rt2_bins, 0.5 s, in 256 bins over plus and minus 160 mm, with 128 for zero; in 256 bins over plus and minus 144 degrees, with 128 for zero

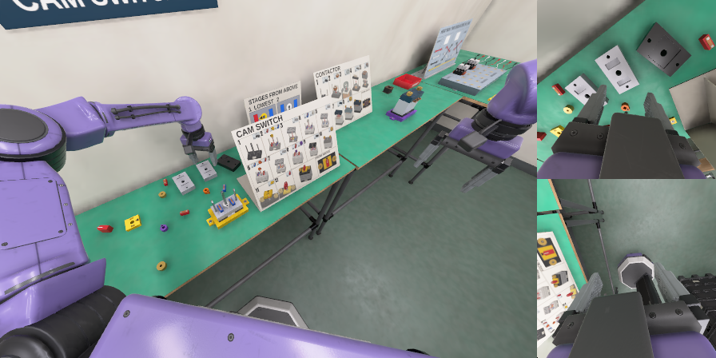R 480 -360 258, 0 0 -100, -64 -76 0, 94. L 579 340 89, 0 0 -100, 6 -100 0, 69. Base. Camera 126 12 586, 63 10 -77, 16 -99 0

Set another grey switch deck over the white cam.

0 128 128 128 128 128 128 0 139 142 102 128 128 156 69 128 128 128
